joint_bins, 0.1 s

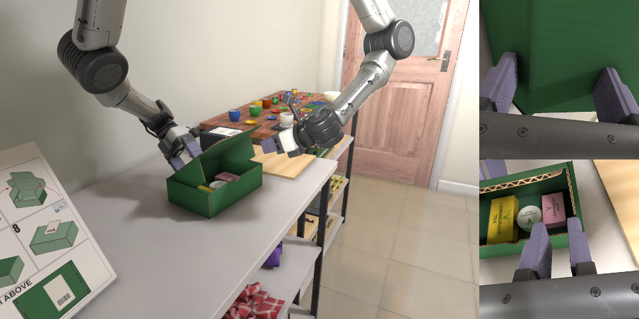R joints -28 33 -68 100 -89 -68 114, 95 -144 150, 90 3 -43, 2 -100 -1, 20. L joints 35 5 -88 56 82 -85 -37, 268 -4 97, -72 -2 -69, -69 -2 72, 81. Torso joints 728. Base. Camera -389 576 457, 59 -72 -37, -78 -63 -1

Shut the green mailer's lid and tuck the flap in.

124 125 127 139 135 128 111 5 128 128 128 128 128 128 128 218 128 128 128 128
